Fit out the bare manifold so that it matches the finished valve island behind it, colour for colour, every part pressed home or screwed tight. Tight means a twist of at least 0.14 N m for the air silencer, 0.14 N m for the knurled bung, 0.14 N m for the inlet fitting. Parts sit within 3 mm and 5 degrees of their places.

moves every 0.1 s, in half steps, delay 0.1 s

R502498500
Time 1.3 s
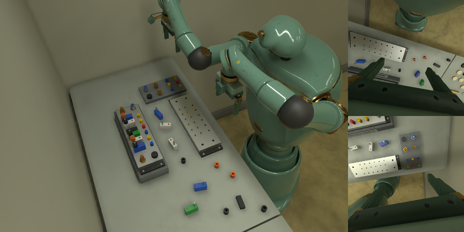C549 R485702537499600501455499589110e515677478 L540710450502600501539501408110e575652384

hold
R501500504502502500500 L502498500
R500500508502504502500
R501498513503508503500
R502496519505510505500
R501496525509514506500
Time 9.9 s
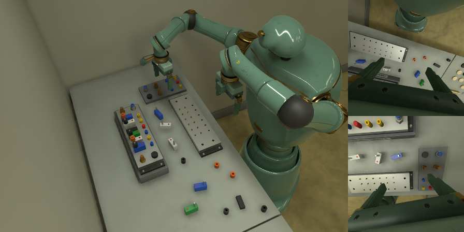C549 R473737512498600499445500584110e508694576 L540710450502600501539501408110e575652384

R504504509
hold
hold
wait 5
B500500498
B500500487
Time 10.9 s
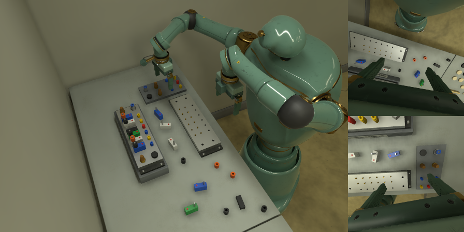C549 R473738513499600500445499584110e508694576 L540710450502600501539501408110e574652384

B500500470
R502498502 B500500455
R502498502500500500500 B500500448
B500500452
B500500466
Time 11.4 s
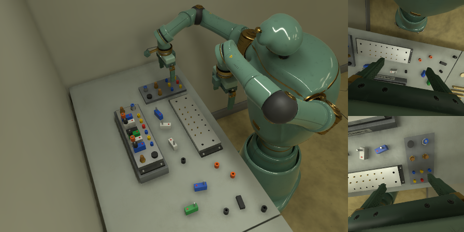C549 R478738530499600501455499589110e519694588 L536710459502600501528501404110e563652390

hold
hold
hold
hold
hold
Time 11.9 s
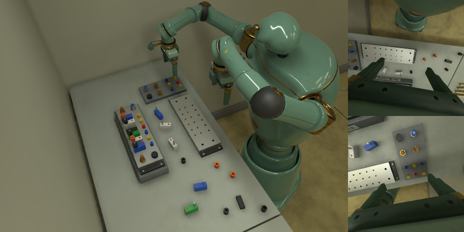C549 R481738538499600501460499592110e526694594 L535710464502600501522501403110e558652393

L504504492500496500460
L507508482500492500460
L507514470500486500460
L508520462500480500473
L510526450500476500500
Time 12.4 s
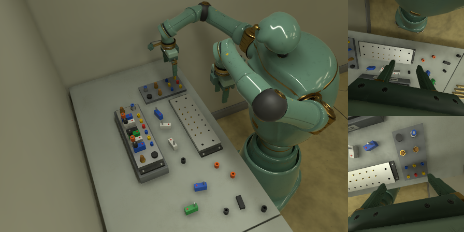C549 R480738538499600501460499592110e526694594 L536712461502600501528501404056e559652390

L512530440500470500500
L513534430500466500500
L515536427500464500500
L517536425500462500500
L517536425498462500500
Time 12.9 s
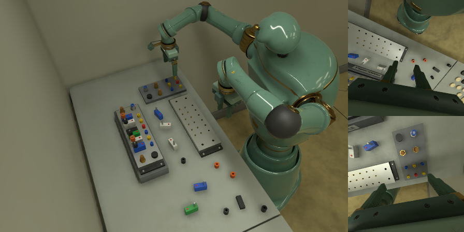C549 R480738538499600501460499592110e526694594 L538720445501600502553501415043e567655376

L517538423498462500500
L517538421500462500500e548532442
L517538421500464500500e550538442
L517538421498464500500
L517538423498462500500
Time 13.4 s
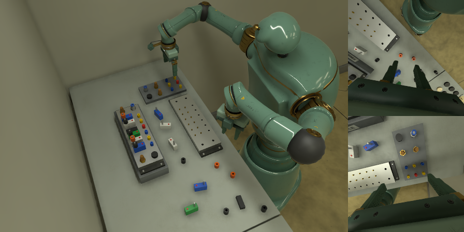C549 R480738538499600501460499592110e526694594 L541731424501600503578501438043e579663360

L515536425498462500500
L515536427498462500500
L515534425500462500500
L517534423500464500500
L519534423498464500500
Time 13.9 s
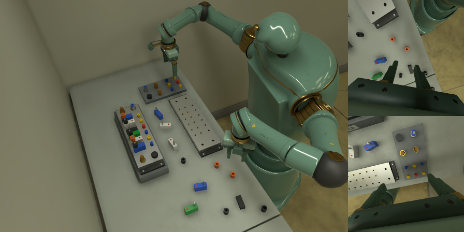C549 R480738538499600501460499592110e526694594 L545741402500600503596501472043e599675347

L519536425498462500500
L517540427498462500500
L513550432498462500500
L510560442498464500500e537554488
L507564464498474500500e518544491
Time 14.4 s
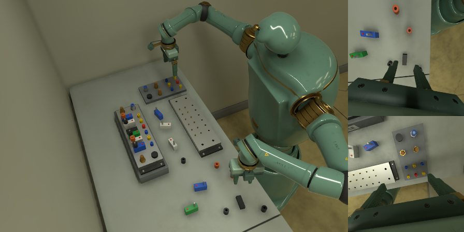C549 R481738538499600501460499592110e526694594 L549753382499600503600501505043e613689343

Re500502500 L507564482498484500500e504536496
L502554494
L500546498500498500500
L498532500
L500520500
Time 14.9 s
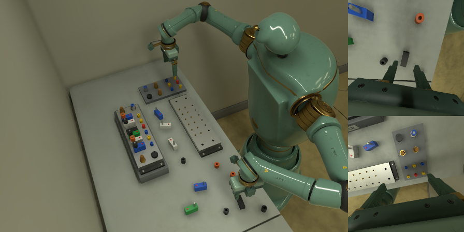C549 R480738538499600501460499592110e526694594 L550768379500600502599500516043e612695342

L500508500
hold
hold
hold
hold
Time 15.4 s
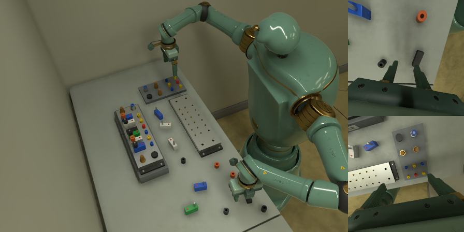C549 R480738538499600501460499592110e526694594 L549770379499600502599500516043e612695342

L504500502
L508502506
L515502513
L523502517500502500500
L531504521e518516501
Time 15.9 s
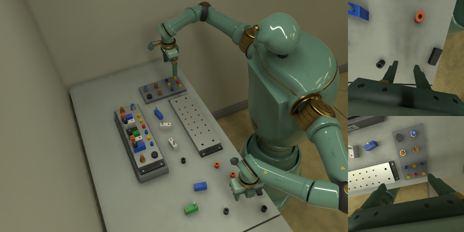C549 R480738538499600501460499592110e526694594 L551770380499600502599500515043e612695342

L533508523500502500500
L531518521500502500500
L523528517500502500500
L512530508
L504528502
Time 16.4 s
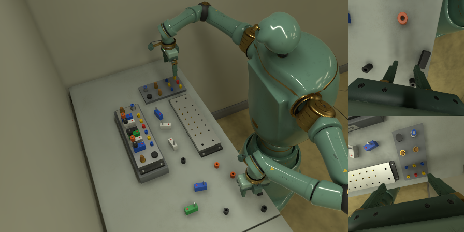C549 R481738538499600501460499592110e526694594 L558774385499600502599501514043e616699342

L502522500
L502514500
hold
hold
hold
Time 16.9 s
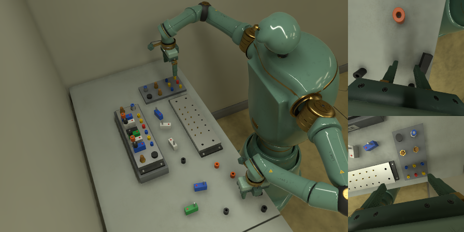C549 R480738538499600501460499592110e526694594 L559779385499600502599500513043e614700342

hold
R502498500
R502486500e502492500 L500490502e506508502
R502468500e504478498 L500472502e516500505
R502454500500500502500e506462496 L504456500500500502500e518484507
R504450502e506456496 L504450500e516476507
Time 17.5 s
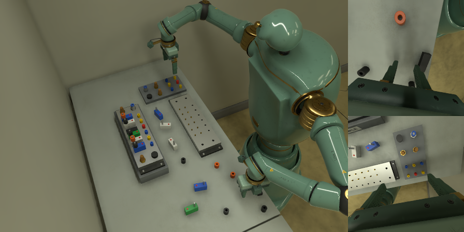C549 R481732538498600501460499592110e526689593 L559774385499600502599501513043e617699343

R502456502e506460496 L500454500e512480506
R498468500e504464494 L498466500500500498500e506486506
R498484498500500498500 Le504500504
R500498498
R500502500
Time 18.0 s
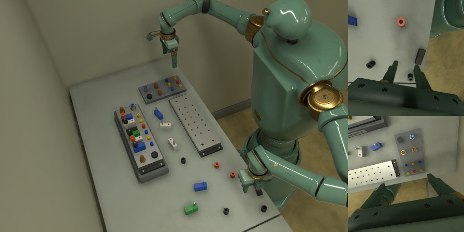C549 R481726538499600501460499592110e527683592 L559767386499600502599500513043e619697344

hold
hold
L506498502500512500530
L506500504500526500500
L508500504500534500500
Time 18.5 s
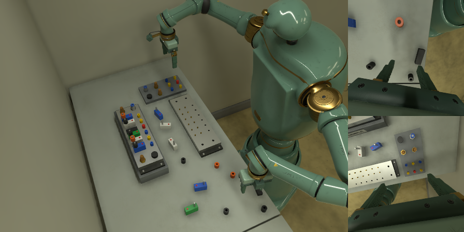C549 R481725537499600501460499592110e527683592 L559767386499600502600500504073e619697344

L510500506500536500500
L512502506500538500500
L510502506500538500500
L510502506500538500500
L510500506500538500500
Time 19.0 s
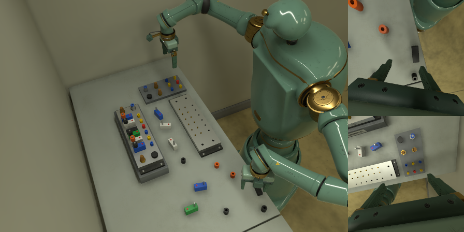C549 R481725538499600501460499592110e527683592 L562767388500600502596501471073e620697344

L512500506500536500500
L512502506500536500500
L512502506500538500500
L510502506500538500500
L510502506500538500500
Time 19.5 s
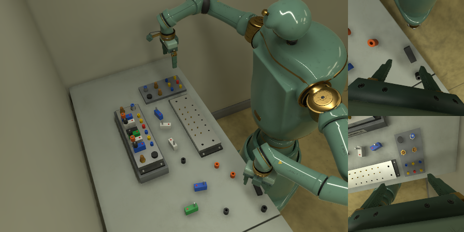C549 R481725538499600501460499592110e527683592 L565768390501600502582501443073e621697344

L510502506500538500500
L510502506500538500500
L510502506500536500500
L510502506500536500500
L510502504500538500500
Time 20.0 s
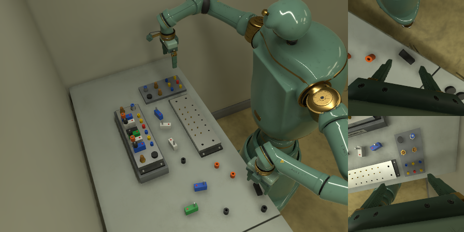C549 R481725538499600501460499592110e527683592 L569769392501600502555501417073e623697344

L510504504500538500500
L508506504500538498500
L508508504500538498500
L506508504500536500500
L504512504500530502500
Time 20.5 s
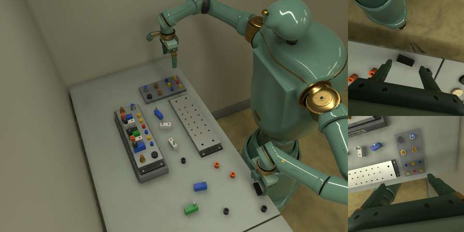C549 R481725538499600501460499592110e527683592 L571770393502600501524500403073e623698344

L502514502500522500500
L500512500500512500500
L500508500
L500504500
hold
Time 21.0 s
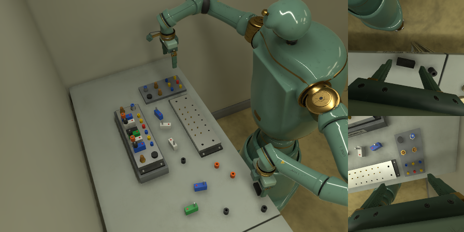C549 R481725538499600501460499592110e527683592 L572773394502600501513501401073e623699344

hold
L500504500
L500508502
L500512502
L498514500
L498516500
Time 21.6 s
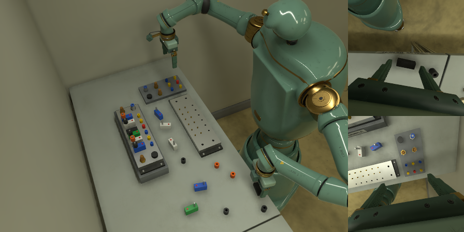C549 R481725538499600501460499592110e527683592 L572775394502600501513501401073e622700344

L500516500
L502514500
L502512500
hold
hold
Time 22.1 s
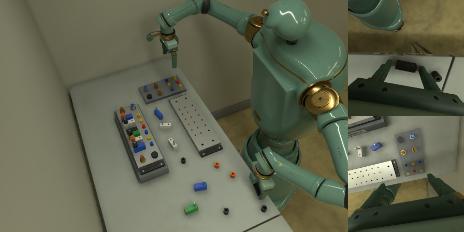C549 R481725538499600501460499592110e527683592 L571779394502600501513501401073e621701344

hold
hold
L500500500500500500460
L500500500500500500460
L500500500500500500460
L500498500500500500490
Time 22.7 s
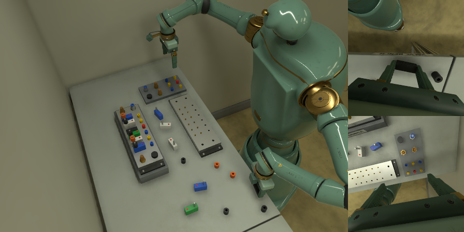C549 R481725538499600501460499592110e527683592 L571779394502600501513501401052e621702344

L500498500500500500490
L500500500500500500490
L502500500
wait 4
L500494500
L498486500
L498474500
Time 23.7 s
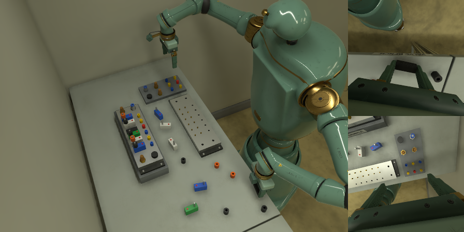C549 R481725538499600501460499592110e527683592 L571778394502600501513501401052e621701344

L498464500
L496454502500504500500
L490446508500510500500
L477450529500518500500
L462462552500524500500e422514505
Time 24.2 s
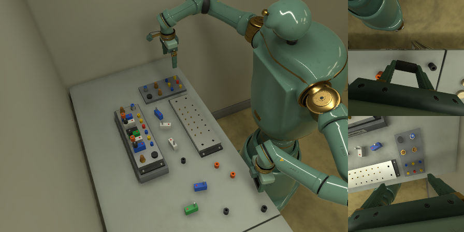C549 R481725538499600501460499592110e527683592 L569766396502600501507501400052e619699344

L447478570500530498500
L439490580500534498500
L438494586500536500500
L440492588500534502500
L440490590500534502500
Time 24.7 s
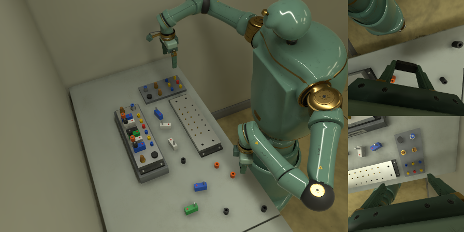C549 R481725537499600501460499592110e527683592 L554763416503600500477500403052e588705351

L440494590502536500500
L438496588502536500500
L436498585502534502500
L436498587502536502500e423516579
L438498590502536502500e430516583
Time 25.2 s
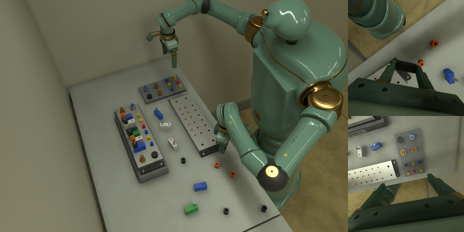C549 R481725538499600501460499592110e527683592 L540762436503600499450501413052e566707366

L438498588500534502500e438514586
L438498584500534502500
L438498584502536502500
L436496585502536502500
L438496586502534502500
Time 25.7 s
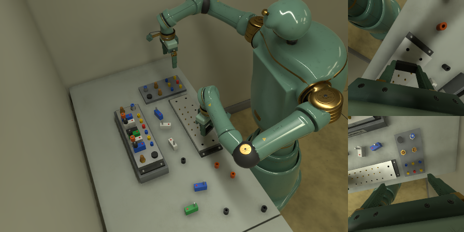C549 R481725538499600501460499592110e527683592 L522761460503600498423501436052e548710394

L440496586502534502500e474512597
L447500578502532502500e482514593
L451502570502528502500e490510586
L458506558502524502500
L464512547500520502500
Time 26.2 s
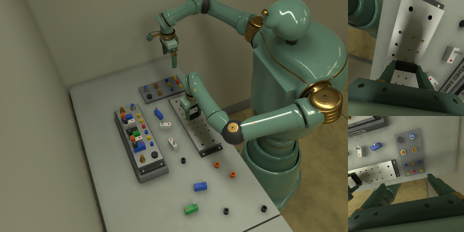C549 R481725538499600501460499592110e527682592 L509762479503600498408502460052e543712418

L475522527500514502500
L488528511502508502500
L496526502502504502500
L500518498
hold
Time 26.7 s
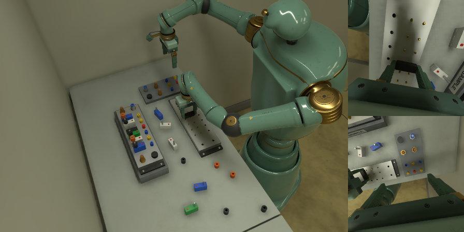C549 R481725537499600501460499592110e527683592 L505767483502600498406501467052e544714424

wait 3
L500500500
hold
L500502502
L498504502
L498504500
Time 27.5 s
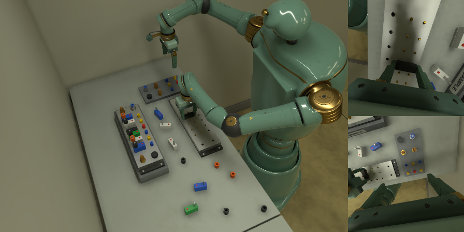C549 R481725538499600501460499592110e527683592 L505768483502600498406501467052e544715425

L498504500
L498504500
L500504502
L500504502
L502504500
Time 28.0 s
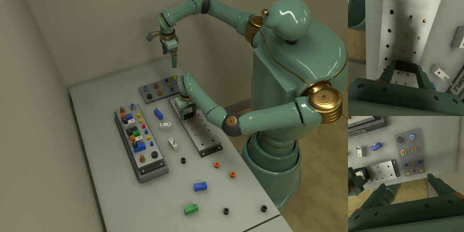C549 R481725538499600501460499592110e527683592 L504770484502600498406501467052e545716426

L500504500
L500504500
L500504500
L502506500
hold
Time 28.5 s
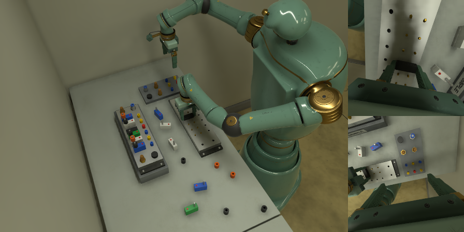C549 R481725538499600501460499592110e527683592 L505771483502600498406501467052e545716426

L500506500
hold
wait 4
L502496502
hold
hold
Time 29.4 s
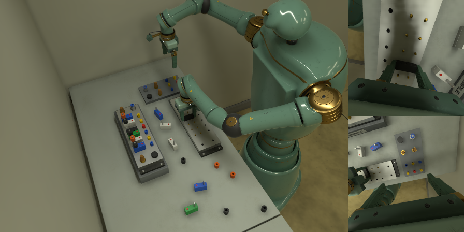C549 R481725538499600501460499592110e527683592 L505771483502600498406501467052e545717426

hold
L500500500
L500502502
L500504502
L502504502
L502506502
L500508502
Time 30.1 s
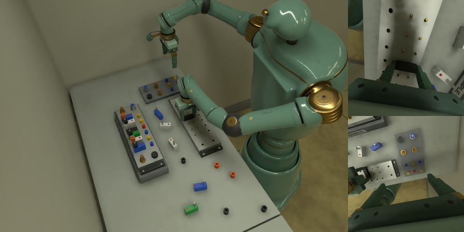C549 R481725537499600501460499592110e527683592 L505772483501600498406501467052e545717426

hold
L500508502
L500510502
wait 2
L500508502
L500504502
L500502502
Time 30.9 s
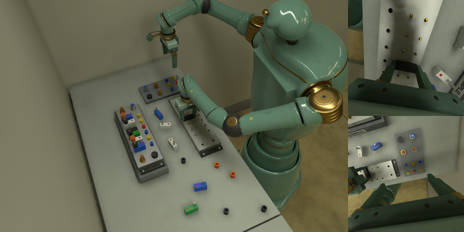C549 R481725537499600501460499592110e527683592 L505772483501600498406501467052e545717426

L500498502
L500496502
L500494502
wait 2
L500494502500500500514
L500494502500500500513
hold
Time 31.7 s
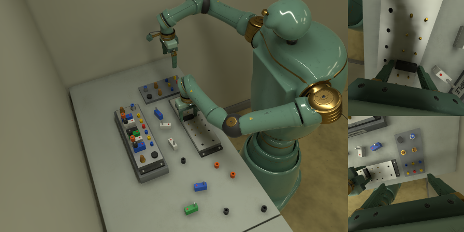C549 R481725538499600501460499592110e527682592 L504771484501600498406501467065e545716426

hold
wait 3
L502494500
L502486500
L502474500
L502464498500498500500
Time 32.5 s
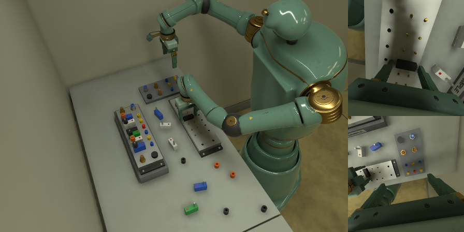C549 R481725538499600501460499592110e527683592 L504770484501600498406501467065e545716426

L503454482500488500500
L506452462500478500500
L509464436500470500500
L509482418500466500500
L508492408500462498500
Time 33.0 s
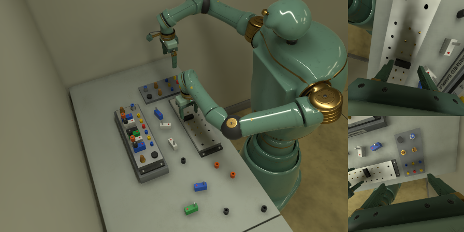C549 R481725538499600501460499592110e527683592 L505760477501600498411500454065e543710416

L510498406500462498500
L510500404500462498500e521500417
L510500402500460498500e527500417
L510500402500460498500e531496421
L512502404498462500500e535494425
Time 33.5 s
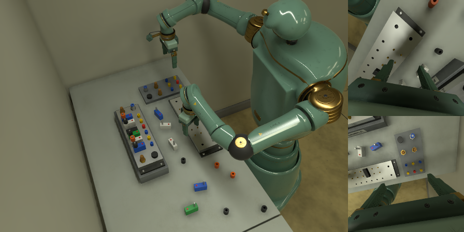C549 R481725538499600501460499592110e527683592 L508759451502600499435501424065e549709390

L512504406498462500500
L512504408500462498500
L512502408500462498500
L514500406500462500500
L514496406500462500500
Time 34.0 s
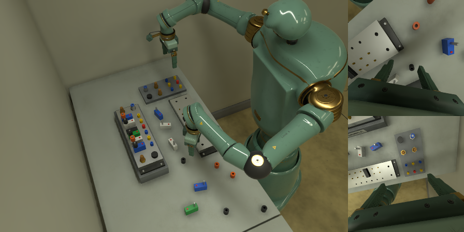C549 R481725538499600501460499592110e527682592 L510759427502600500464501407065e560707372

L510496406500462500500
L510498408500462498500
L512502412500464498500e544498462
L511508418498466500500
L509518430498472500500
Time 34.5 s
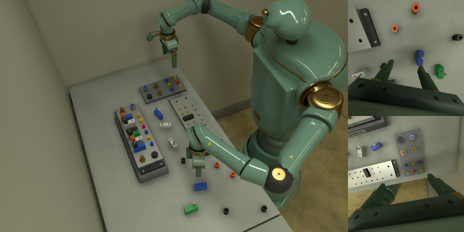C549 R481725538499600501460499592110e527682592 L512759404502600501497501400065e572705360

L506528456500480500500
L503534482500488500500
L502530496
L500518500
L500508500
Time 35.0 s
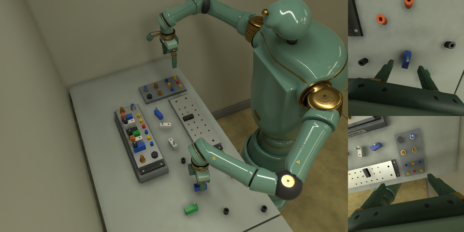C549 R481725538499600501460499592110e527682592 L513767396502600501511501401065e575709359

hold
hold
hold
L502504502500500500473
L502510502
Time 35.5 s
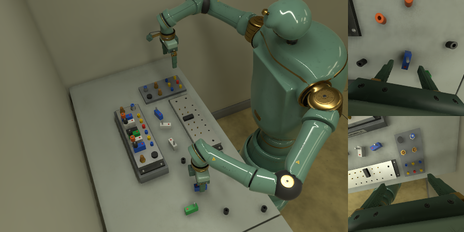C549 R481725538499600501460499592110e527682592 L513768396502600501510501401047e575709359

L502516500
L504520500
L504522500
L502522500
L502522500
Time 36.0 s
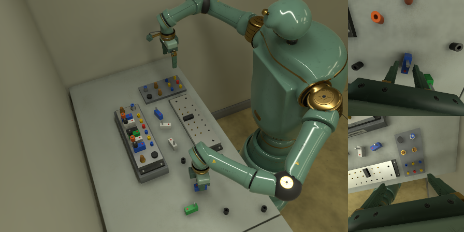C549 R481725538499600501460499592110e527682592 L513773396503600501511501401038e576712360

L502522500
L502518502
L500514500
L500508500
L500502500
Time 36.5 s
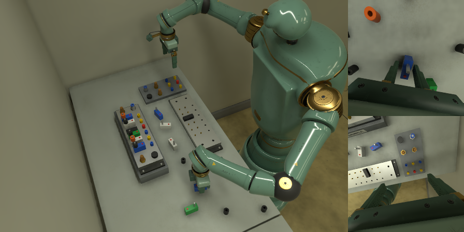C549 R481725538499600501460499592110e527682592 L513777396502600501510501401038e576714361

hold
hold
L500500500500500500463
hold
hold
L502498500
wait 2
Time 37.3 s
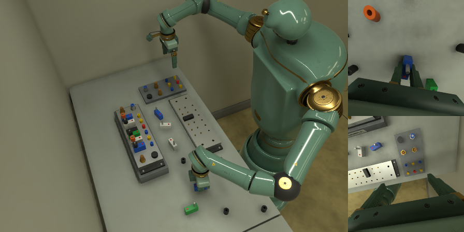C549 R481725538499600501460499592110e527682592 L513778396502600501510501401019e576714361

hold
L502492500
L502484500
L500472500
L498462500
L500452500
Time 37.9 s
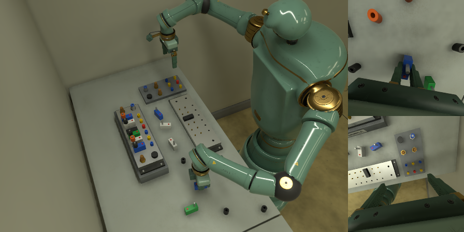C549 R481725538499600501460499592110e527682592 L513772396502600501510501401019e576711360

L500446502500504500500
L500452506500518500500
L502464510500532500500
L501474518500538500500
L501478524500538500500
